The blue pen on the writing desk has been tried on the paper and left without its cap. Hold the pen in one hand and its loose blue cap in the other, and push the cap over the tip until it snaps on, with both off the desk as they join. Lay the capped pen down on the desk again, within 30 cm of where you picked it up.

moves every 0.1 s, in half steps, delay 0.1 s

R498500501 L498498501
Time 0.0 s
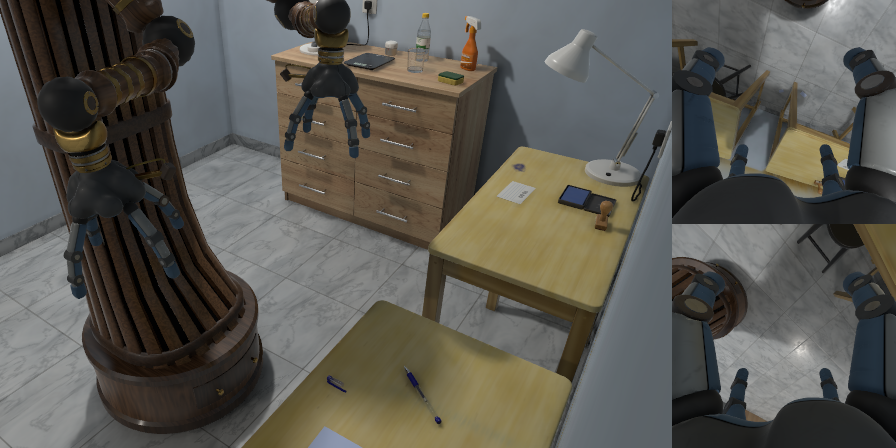C533 R410642444513599502445509417195t500390679i609500679m500609679r391500679e411574546 L499632550498599490448507585195t500610679i610500679m500390679r390500679e471578656

Li503500499r497500499
Li513500495r487500495
Li523500489r477500489
Li525500486r475500486
Li523500484r477500484
Li515500488r484500488
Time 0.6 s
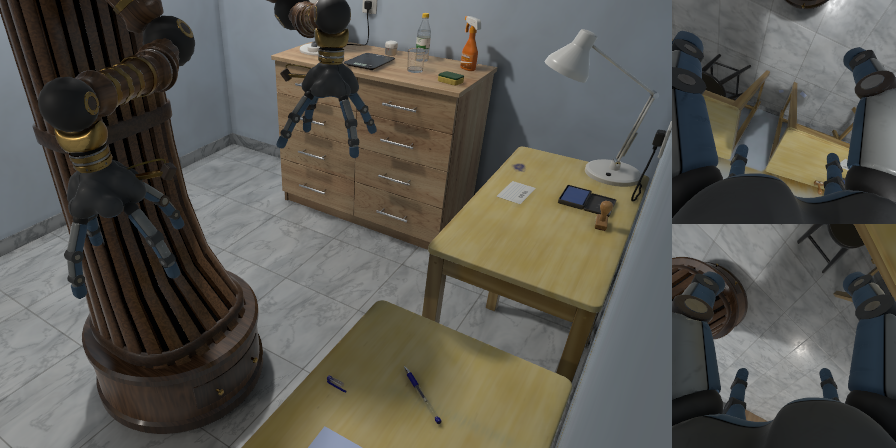C533 R410642444512599502445509417195t500390679i609500679m500609679r391500679e411574546 L499632550497599490447507585195t500610679i633500668m500390679r367500668e471578656

Li510500492r490500492
hold
Lt500499500m500501500
R509496496499504498500t500506500i494500500m500494500r506500500 L507498492498498501500t500494500m500506500
R528494489496510497500t500512500i489500500m500489500r511500500 L524496481496496502500t500489500m500512500
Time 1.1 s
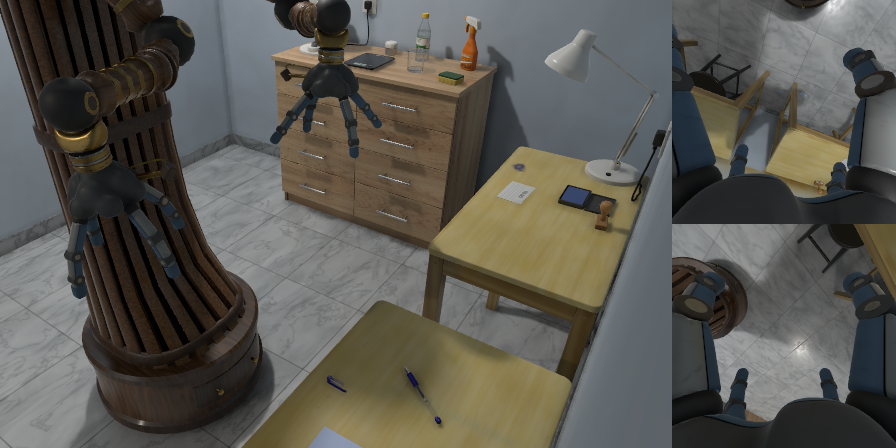C533 R410642444513599502444509417195t500391679i609500679m500609679r391500679e411574546 L499632550497599490447507585195t500609679i646500657m500391679r354500658e471578656

R556490477495518498500i489500500m500489500r511500500 L552488466494494505500t500488500m500512500
R585482469492524497500t500509500i489500500m500489500r511500500 L578480451493492508500t500491500m500511500
R603474465491526495500t500506500i489500500m500489500r511500500 L593470443491490509500t500494500m500511500e566456448
R605468464491526495500t500505500i489500500m500489500r511500500 L596458442490490507500t500495500m500511500e568448449
R604460467490526494500t500505500i489500500m500489500r511500500 L591446444490490507500t500495500m500511500e563446447
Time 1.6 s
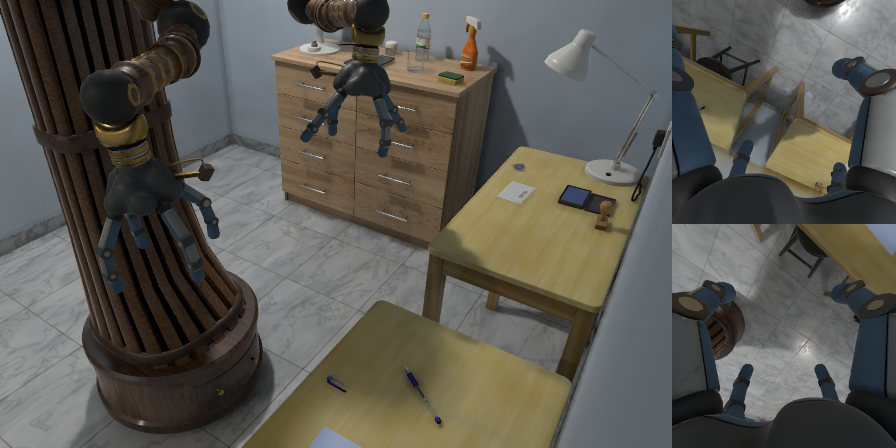C533 R432638436515599494429507430166t500406679i592500679m500592679r408500679e420566545 L518627537491598484440508580166t500594679i646500658m500409679r354500658e482571646

R601454470489526492500t500507500i489500500m500489500r511500500 L585438447490488507500t500493500m500511500e559444447
R598450472489526492500t500508500i489500500m500489500r511500500 L581428451490488507500t500492500m500511500e557440448
R596448473492524493500t500508500i489500500m500489500r511500500 L575420454490490507500t500492500m500511500e552436448
R598444472491524491500t500508500i489500500m500489500r511500500 L573414458490490507500t500492500m500512500e549434449
R596440473491526491500t500509500i489500500m500489500r511500500 L567410460491490509500t500492500m500512500
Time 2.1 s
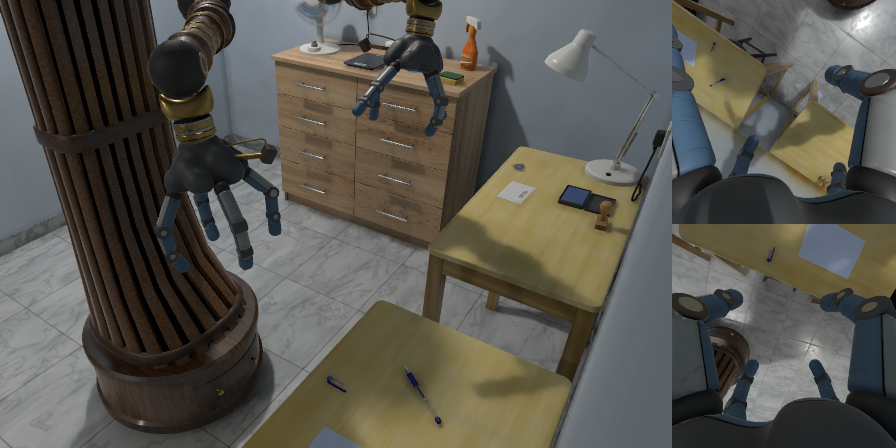C533 R461625427518597482414507449140t500416679i576500679m500576679r424500679e433552543 L541608523484596475432508573139t500583679i646500658m500425679r354500658e498555632

R592438475491526491500t500509500i488500500m500488500r512500500 L562406463491490509500t500492500m500512500
R591434477492524488500t500509500i488500500m500488500r512500500 L557400466491490509500t500492500m500512500
R590432478492524488500t500509500i488500500m500488500r512500500 L550396471493490508500t500492500m500512500
R588430479492524488500t500511500i487500500m500487500r512500500 L545394473493490508500t500491500m500512500e533420455
R586428480492524488500t500512500i487500500m500487500r513500500 L541392475493490508500t500489500m500513500
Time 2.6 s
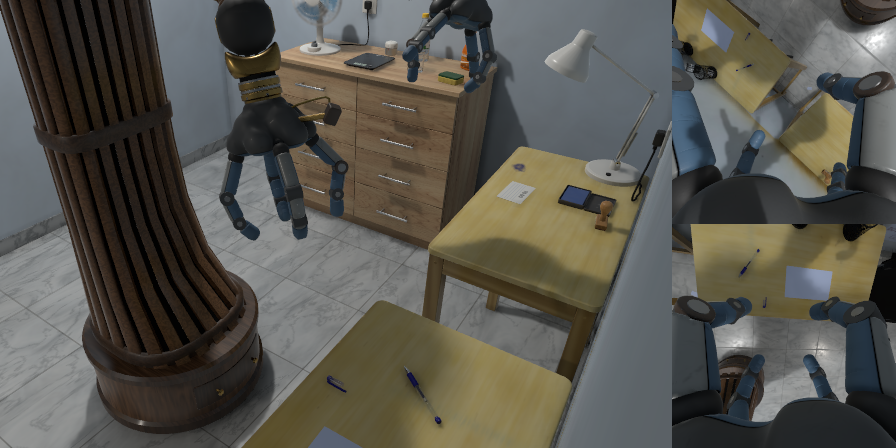C533 R488607419521593471405512471109t500430679i559500679m500559679r441500679e442538541 L559581513478592466425506566109t500571679i646500658m500442679r354500658e508537619

R584424481492524488500t500512500i487500500m500487500r513500500 L541390480494490510500t500488499m500513496
R585424483493522486500t500513500i487500500m500487500r513500500e523450478 L535392481494492510500t500488500m500513492
R583424484493522486500t500513500i487500500m500487500r513500500e521450474 L530396483494492510500t500488500m500511489
R581420483493522486500t500513499i487500499m500487499r513500499e516454470 L521416488494492510500t500488500m500511487
R579418484493522486500t500513499i493500499m500494499r506500499e513454467 L509442491495494507500t500488496m500511491
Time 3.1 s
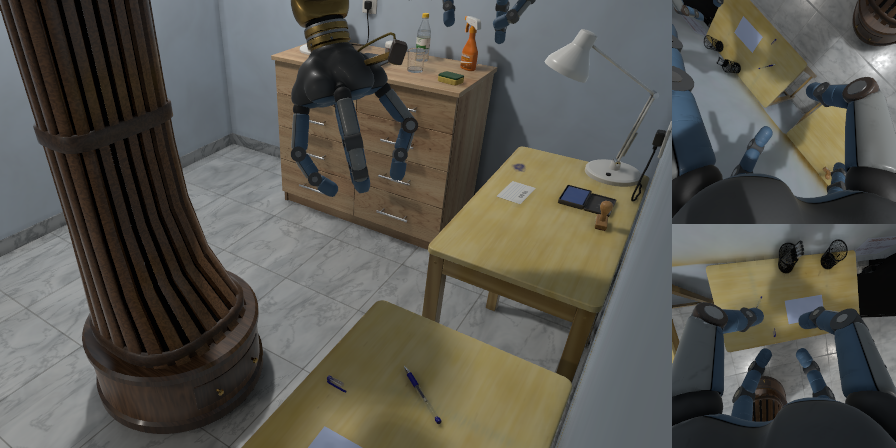C533 R513586414523589460403522493070t500450679i540500679m500540679r460500679e448524537 L570552508472587459419501559072t500553679i646500658m500462670r354500658e515516609

R580418485492522484500t500513500i494500500m500494500r506500500e512456461 L501470497497496504500t500487491m500511495
R580418485492522484500t500512500i497500500m500497500r503500500e509456455 Lt500489489m500503499
R574420488494522483500t500502499i493500498m500493498r507500498 L496496500t500488488m500505500
R567422487494522483500t500509495i482500492m500482492r519500492 L496498500t500489492
R554438491495518485500t500502499i497500499m500497499r503500499 Lm500503499
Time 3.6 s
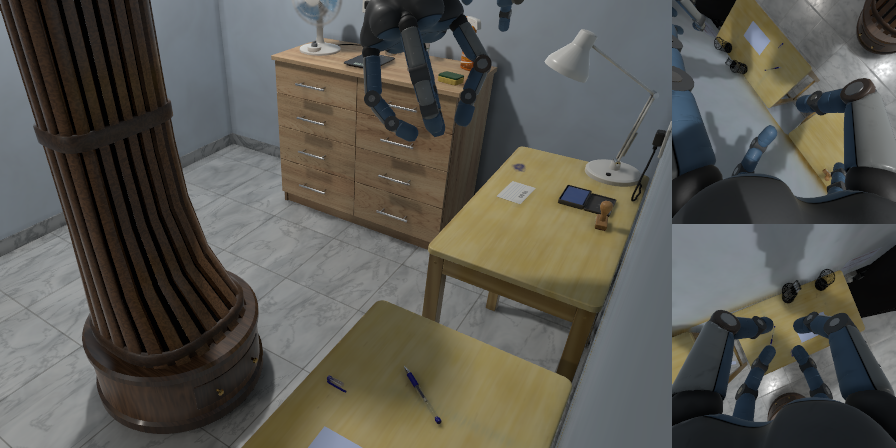C533 R536564409525582449407536512046t500465678i530500678m500531678r469500678e452511529 L571547507470585456418500557042t500534666i646500658m500472664r354500658e516510607

R533458495496514487500t500509498i492500497m500492497r508500497 Lt500494498m500501499
R513476496497510488500t500511497i490500495m500490495r510500495 Lt500503502i499500501m500504497
R502490499t500497502i508500503m500508503r492500503 Lt500500499i495500505m500512493r505500504
Rt500494504 Lt500502500i501500500m500500501r499500500
Rt500492504 Lt500496498i501500499m500499501
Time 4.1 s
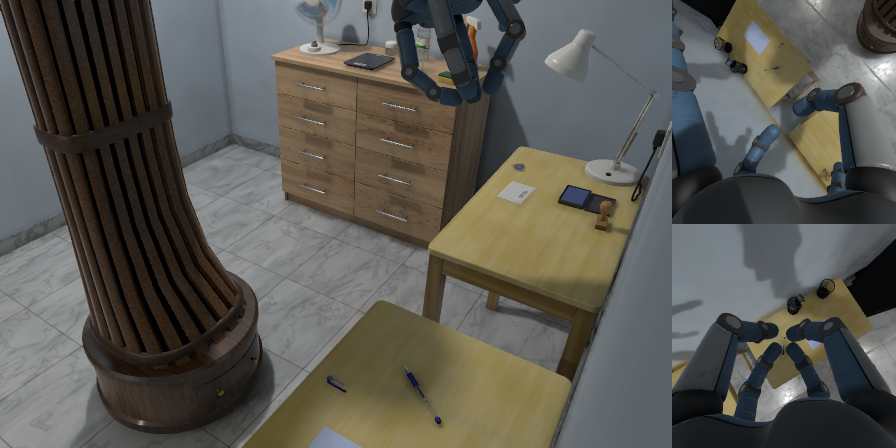C533 R543555408526579444412544520030t500473676i522500675m500522675r478500675e452506524 L571547507470585456418500557029t500529664i644500660m500480659r356500659e516511607

Lt500497500m500493504
hold
Li503500497
R491498500 L491496500
R489498501 L489496501
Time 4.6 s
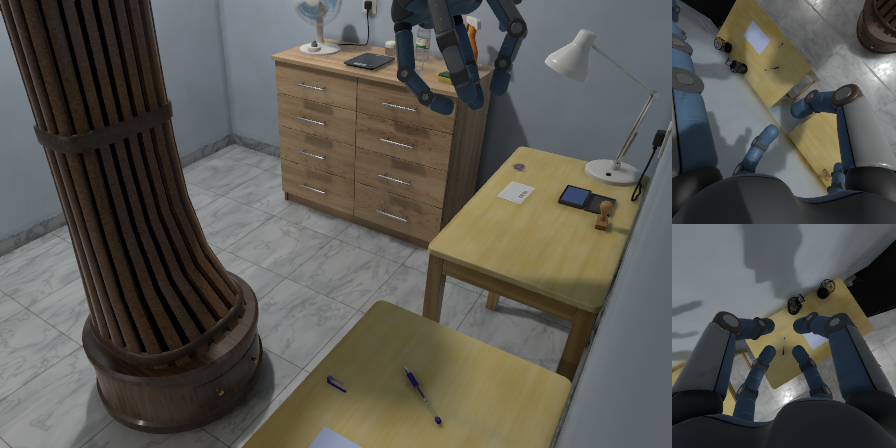C533 R543556408527579444412544520044t500468679i532500679m500532679r468500679e452507525 L571547507470585456418500557032t500526663i643500660m500475663r354500657e516511607

hold
hold
R495498498
hold
R496500500 L495500498
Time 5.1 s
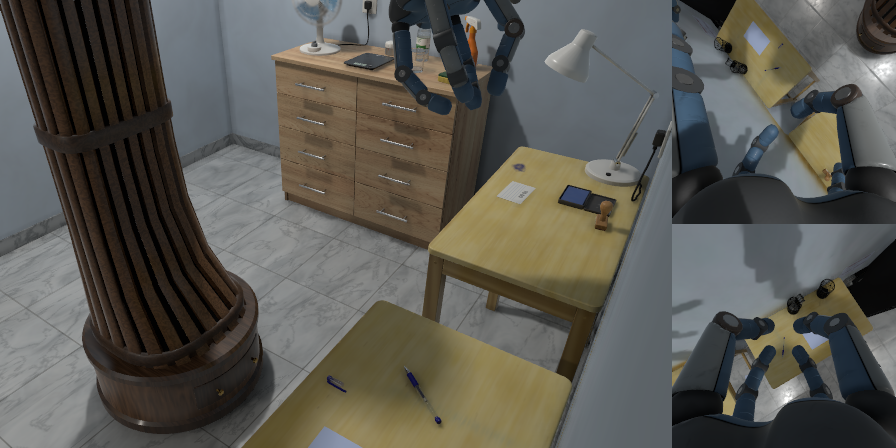C533 R542556408527579444412544520045t500468679i532500679m500532679r468500679e452507525 L570547507470585456418500557032t500526663i643500660m500475663r354500657e516511607

R496506500e498504479 L495506498e499496485
R496516500e498514479 L494516501e500506487
R496526500e498526479 L495526503e499516485
R496534500e497534479 L496534500e498524483
R494544501e497542479 L496542500e497532484
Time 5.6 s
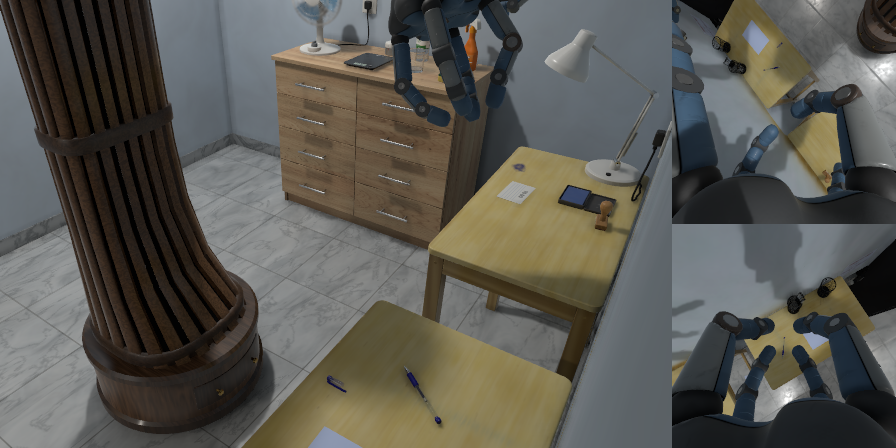C533 R543561408527579444412544520045t500468679i532500679m500532679r468500679e452510525 L570552507470585456418500557032t500526663i643500660m500475663r354500657e516515608

R496546500e497544479 L496546500e497532484
R496542500e497540479 L494544501e497532486
R493538499500500500500e498538479 L494538501e497530486
R494536501e498538479 L494534501e498528483
R496536500e498538479 L494536501e498528483
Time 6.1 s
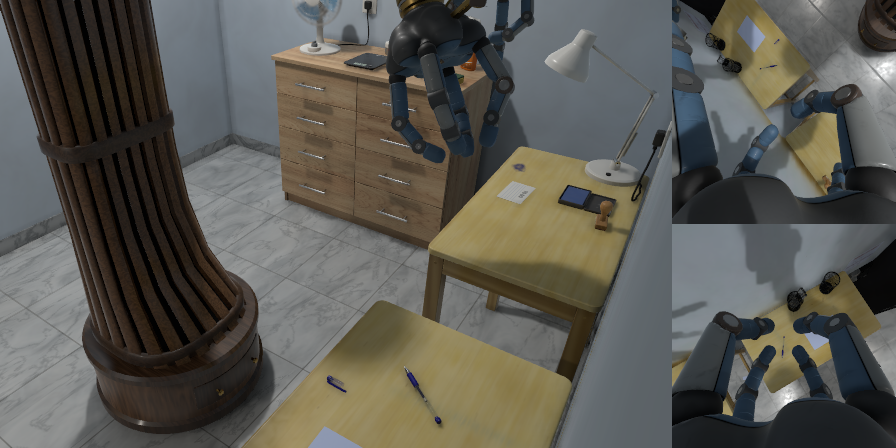C533 R542574408526579444412544520045t500468679i532500679m500532679r468500679e452522525 L570564507470585456418500557032t500526663i643500660m500475663r354500657e516527608

R496538500e498540479 L495540498e498528483
R496540500e497542479 L496540500e498530483
R496538500e497540481 L496536500e499530485
R495538498e497538481 L496538500e499530485
R494542501e497542481 L494544501e497534486
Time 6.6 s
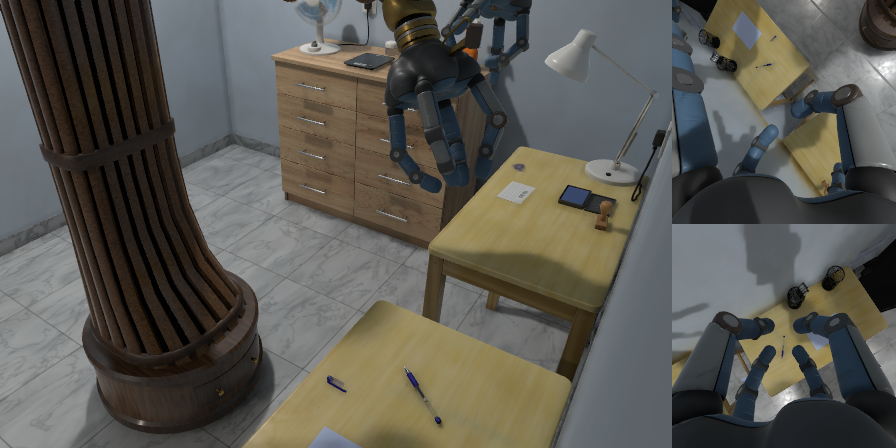C533 R543585408526579444412544520045t500468679i532500679m500532679r468500679e452534525 L570576507470585456418500557032t500526663i643500660m500475663r354500657e516538607

R494540501e497542479 L494540501e497532486
R496536500e497538479 L496534500e499526485
R496536500e498538479 L496536500e498528483
R496538500e497540481 L496538500e498530483
R496538500e497540481 L495538498e499530485
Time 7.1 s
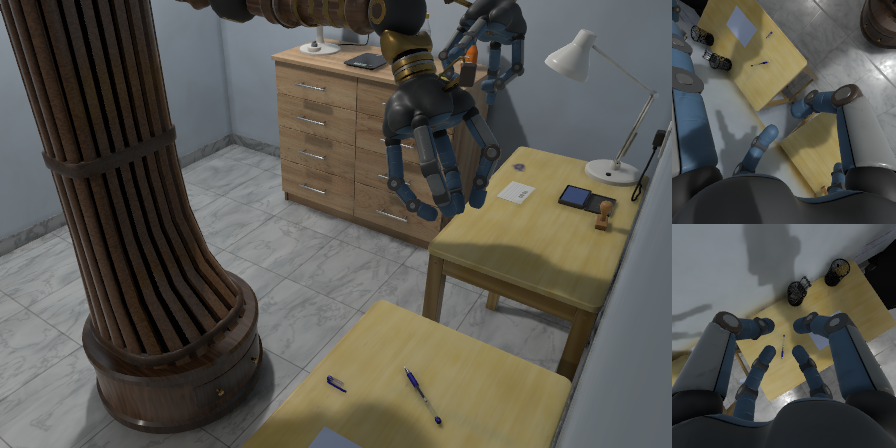C533 R542597408526579444412544520045t500468679i532500679m500532679r468500679e452545525 L570587507470585456418500557032t500526663i643500660m500475663r354500657e516549607

R496538500e497540481 L496538500e497532486
R496540500e497540481 L496538500e497532486
R496540500e497542481 L494540501e497532486
R496538500e497542481 L494540501e497532486
R496538500e497540481 L496536500e497530486
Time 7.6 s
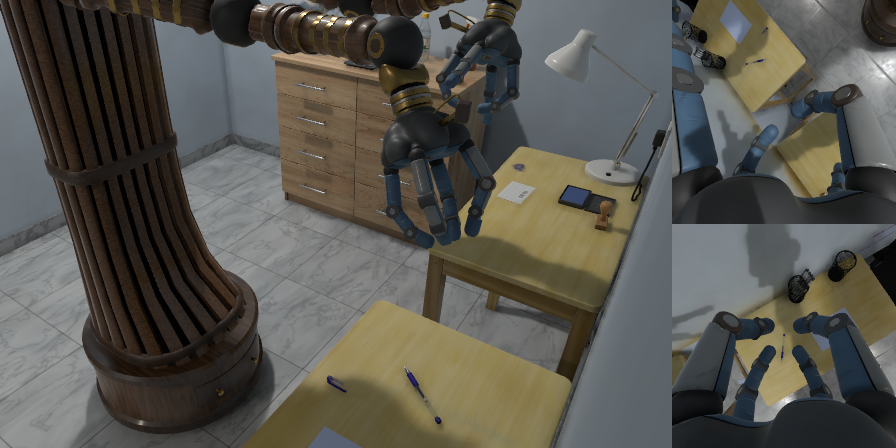C533 R542608408526579444412544520045t500468679i532500679m500532679r468500679e452557525 L570599507470585457418500557032t500526663i643500660m500475663r354500657e516561607

R496536500e498538483 L496534500e499528485
R496528500e498534483 L496528500e500526487
R496518500e498526483 L496520500e500516487
R496510500 L496510500e497504486
hold
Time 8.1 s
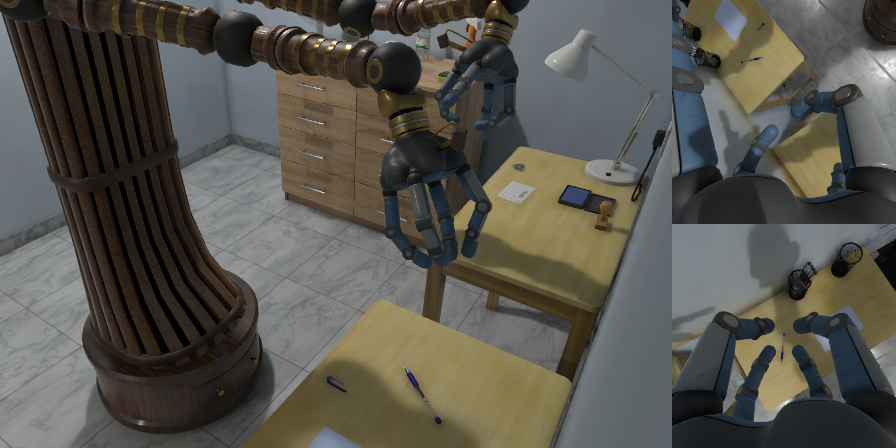C533 R543616408527579444412544520045t500468679i532500679m500532679r468500679e452567525 L570607507470585456418500557032t500526663i643500660m500475663r354500657e516571607

L494498501
hold
hold
L496500500
R496502500 L496502500
R494510501e498512483 L496510500e497504486
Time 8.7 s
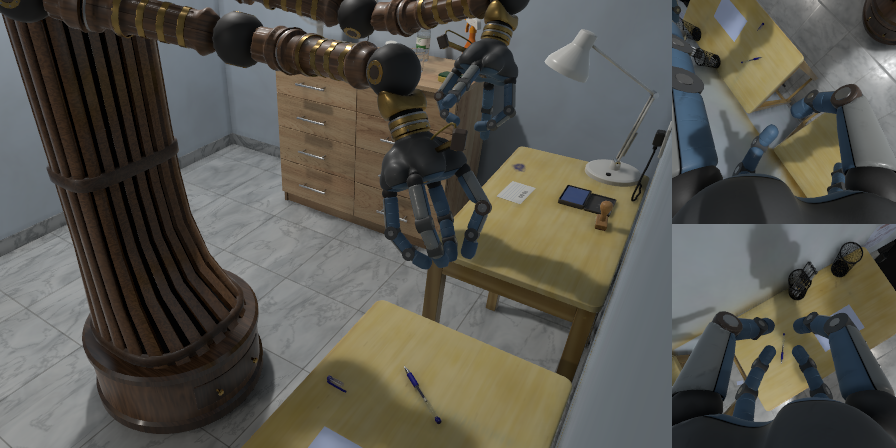C533 R542617408526579444412544520045t500468679i532500679m500532679r468500679e452567525 L570607507470585456418500557032t500526663i643500660m500475663r354500657e516571607

R494520501e498522483 L496520500e497514486
R496528500e498532483 L496530500e497522486
R497536499e497538481 L496536500e498528487
R497546499e497544481 L496544500e498536487
R496550500e496548482 L496550500e497540488
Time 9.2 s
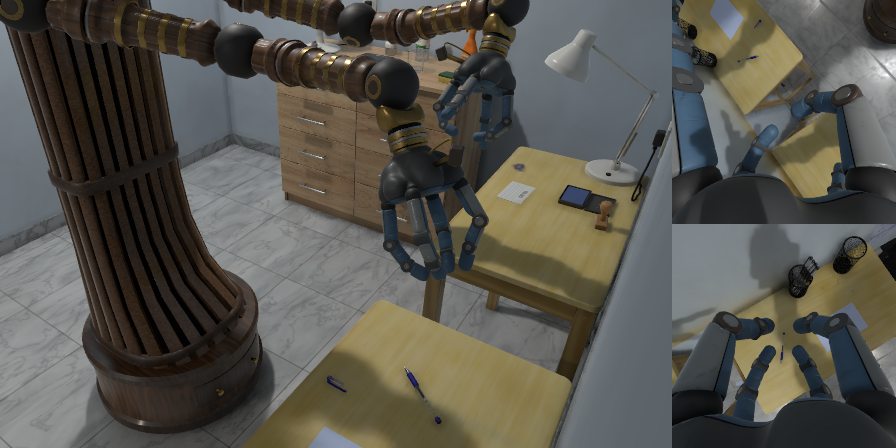C533 R542624408526579444412544520045t500468679i532500679m500532679r468500679e452574524 L570615507470585457418500557032t500526663i643500660m500475663r354500657e516578607

R496546500e497546484 L496546500e497536486
R496540500e498542483 L496540500e498534487
R496540502e498542483 L496540500e498534487
R496542502e498544483 L496540500e498536487
R496542500e498544483 L496540500e497534486
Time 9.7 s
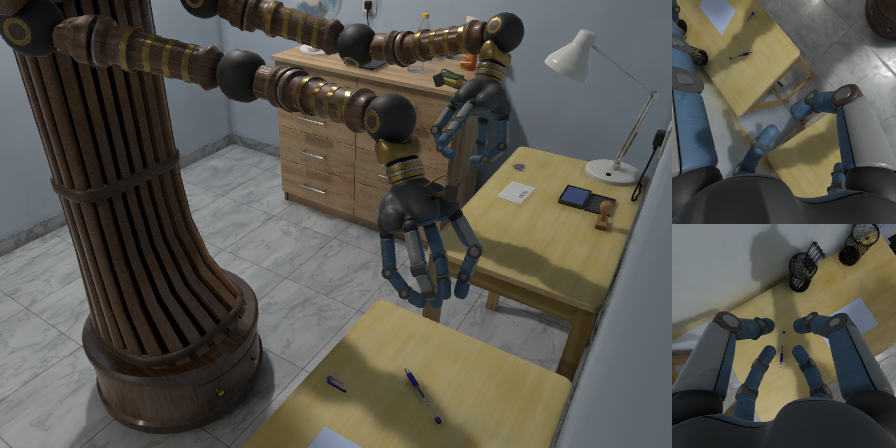C533 R542637408526579444412544520045t500468679i532500679m500532679r468500679e452587524 L570628507470585456418500557032t500526663i643500660m500475663r354500657e516591607

R496540500e498542483 L496540500e497534486
R496540500e498542483 L496540500e498534487
R496540500e498542483 L496540500e498536487
R496542500e498544483 L496540500e498536487
R496540500e498544483 L496542500e498536487
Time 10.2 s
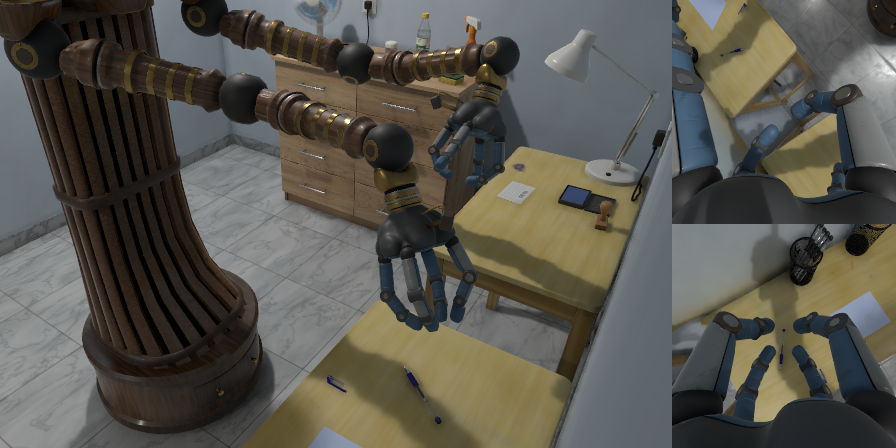C533 R542649408526579445412544520045t500468679i532500679m500532679r468500679e452599524 L570640507470585456418500557032t500526663i643500660m500474663r354500657e516603607

R496544500e498546483 L496544500e498536487
R497542499e498544483 L496542500e498536487
R497542499e498544483 L496540500e498536487
R496540500e497544486 L496540500e498536487
R496540502e497544486 L496540500e498536487
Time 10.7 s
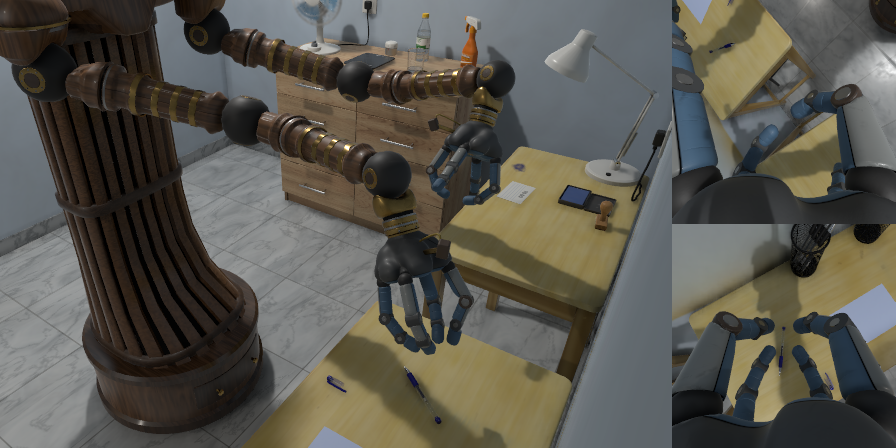C533 R542662408526579444412544520045t500468679i532500679m500532679r468500679e452611524 L570652507470585456418500557032t500526663i643500660m500474663r354500657e516615607

R496542502e497544486 L496542502e498536487
R496540500e497542484 L496540502e498534487
R497536499e498538483 L496534500e498530487
R497532499e499536485 L496530500e498528487
R496526500e500534487 L496526500e501526488
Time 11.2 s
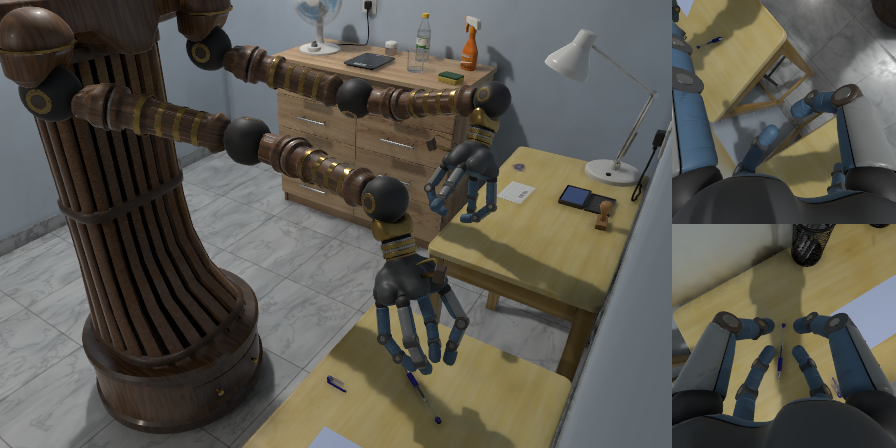C533 R542673408526579444412544520045t500468679i532500679m500532679r468500679e452623524 L570664507470585456418500557032t500526663i643500660m500475663r354500657e516627607

R496518500e500524487 L496518500e499518489
R496508502e499512485 L497508499
hold
hold
hold
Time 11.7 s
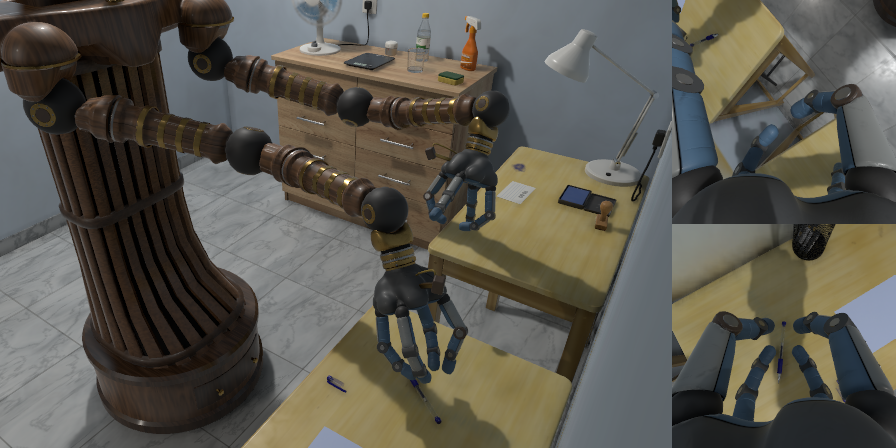C533 R542677408527579444412544520045t500468679i532500679m500532679r468500679e452628524 L570668506470585456418500557032t500526663i643500660m500474663r354500657e516632607

L496500502
hold
R496514506500504500500
R498538519500510500500
R497556521500512500500
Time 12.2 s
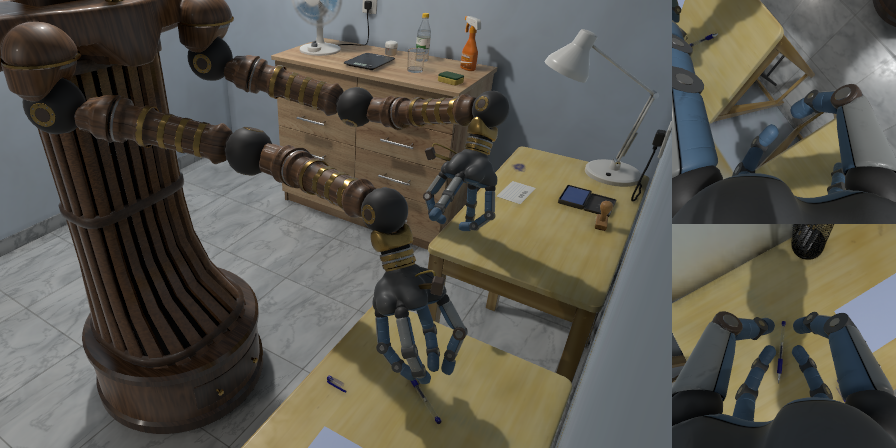C533 R542679408526579444413544521045t500468679i532500679m500532679r468500679e452629524 L570668507470585456418500557032t500526663i643500660m500474663r354500657e516632607

R498558514500510500500
R496546506500506500500
R496528502
R496518500
R496512500
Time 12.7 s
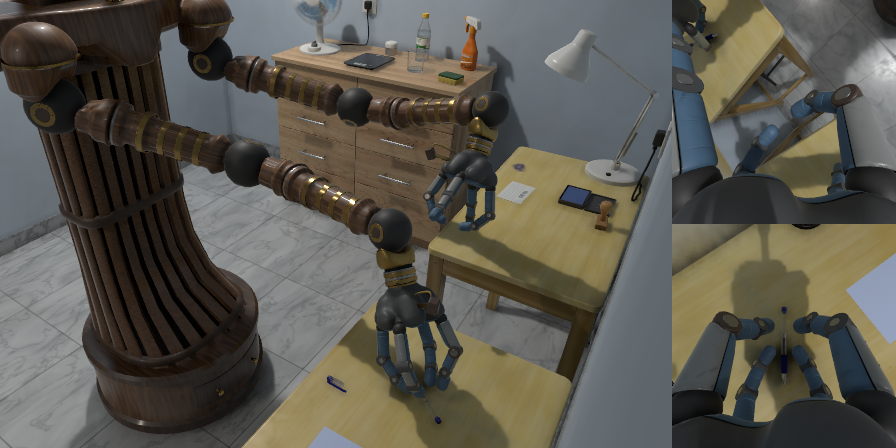C533 R542692412521579442414543528045t500468679i532500679m500532679r468500679e450636524 L570668507470585457418500557032t500526663i643500660m500474663r354500657e516632607

R496508502
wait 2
Rm499500501r499501501
hold
R497502499
R497508499m498501501
R497510499
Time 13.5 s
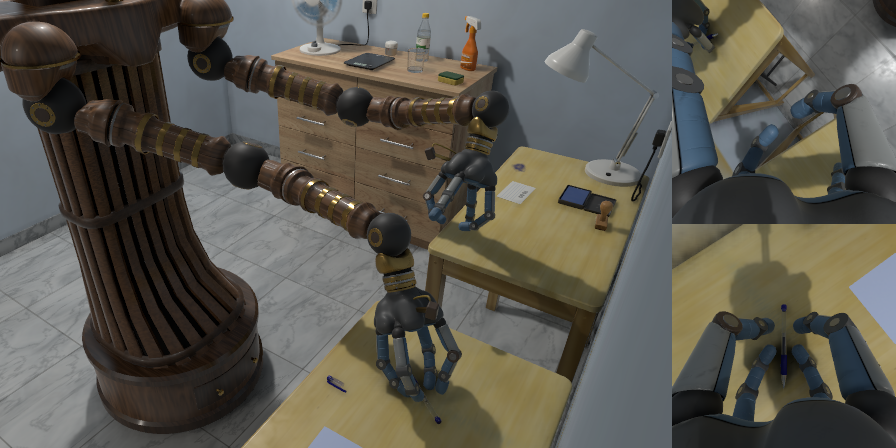C533 R542694412521579442414543528043t500468679i532500679m501531679r469499678e450637524 L570668507470585456418500557032t500526663i643500660m500474663r354500657e516632607

hold
Rm497503501r497502502
Rm496504501r496502502
hold
R497506499t500505500i496500500m498497501r503501501
R496502500m498497501
Rt500505500i495500500m498497501r503501501
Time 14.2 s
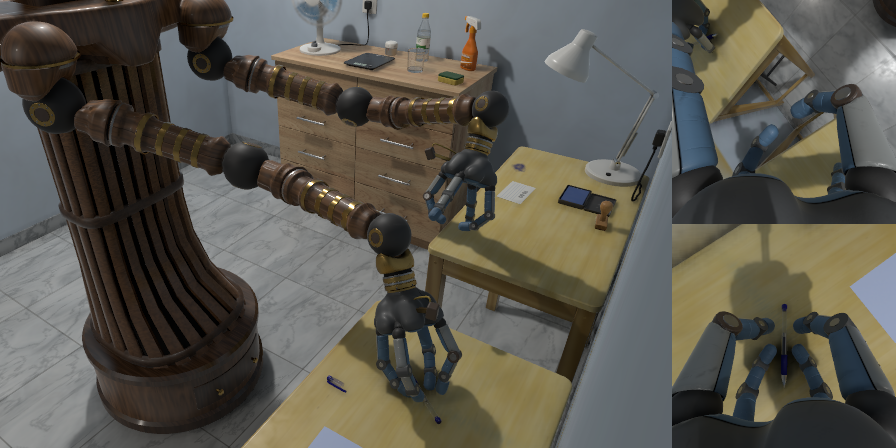C533 R542694412521579443414543528041t500469679i532500679m502530678r471499678e450637523 L570668507470585456418500557032t500526663i643500660m500474663r354500657e516632607

Rt500505500i495500500m498496500r504501500
R497502499t500505500i495500500m499496500r504501500
Rt500505500i495500500m499496500r505501500
R496502500t500505500i495500500m499496500r504501500
R496502500t500505500i495500500m499496500r504501500
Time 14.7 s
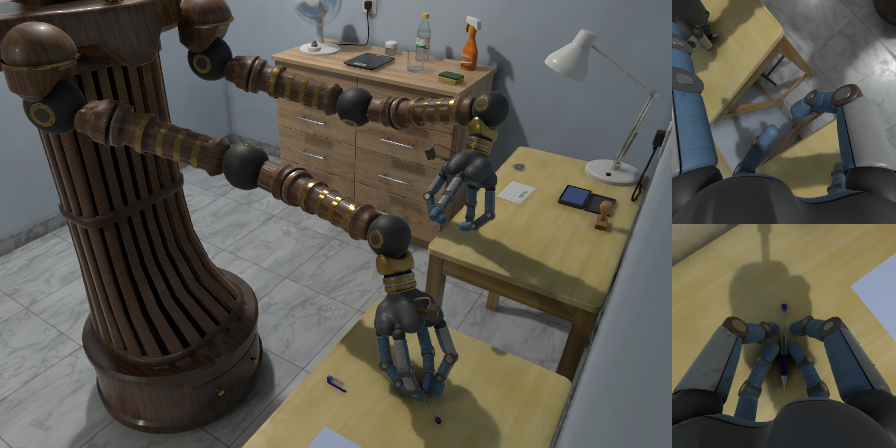C533 R542695412521579443414543528026t500477679i524500679m501522678r478499678e450638524 L570668507470585456418500557032t500526663i643500660m500474663r354500657e516632607

R497502499t500505500i495500500m499496501r504501501
R497502499t500505500i495500500m499496501r504501501
R496502500t500505500i495500500m499496501r504500501
R496504500t500505500i494500500m499501500r500501500
Rt500505500i494500500
